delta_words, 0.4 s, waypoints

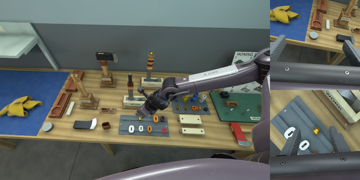R 35 623 341, -33 90 27, 64 0 77, 54. L -573 455 10, 4 42 91, 99 -10 1, 110. Base. Head -13 52. Camera 760, 0 79 62, 100 0 0

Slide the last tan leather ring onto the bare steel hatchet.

R right 35 down 47 near 46 ccw 25 tipright 1 L right 0 tipaway 0 B500500500
